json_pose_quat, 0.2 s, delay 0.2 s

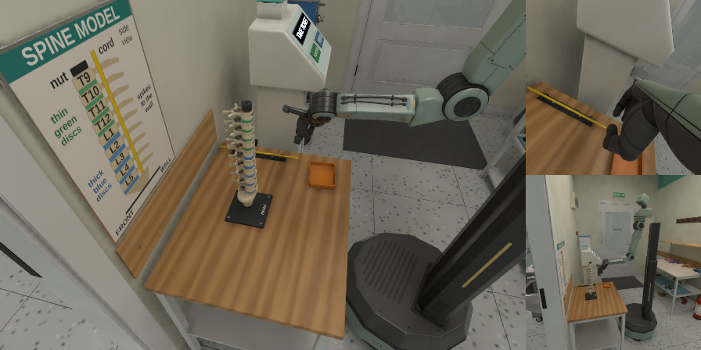R 577 137 171, 23 10 -97, 41 -91 1, 8, tips 22 37 129, 24 76 130, 8 52 90, -14 48 80. Base. Camera 164 888 825, 43 -56 -71, -80 -60 -1
{"arm": {"position": [0.577, 0.137, 0.171], "rotation": [0.023, -0.970, -0.211, -0.122], "gripper": 0.008, "thumb": [0.022, 0.037, 0.129], "index": [0.024, 0.076, 0.130], "middle": [0.008, 0.052, 0.090], "ring": [-0.014, 0.048, 0.080]}, "base": [0.000, 0.000, 0.000]}

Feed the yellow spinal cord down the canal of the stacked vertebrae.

{"arm": {"position": [0.573, 0.098, 0.118], "rotation": [0.020, -0.978, -0.164, -0.130], "gripper": 0.009, "index": [0.024, 0.076, 0.131], "ring": [-0.014, 0.048, 0.079]}}
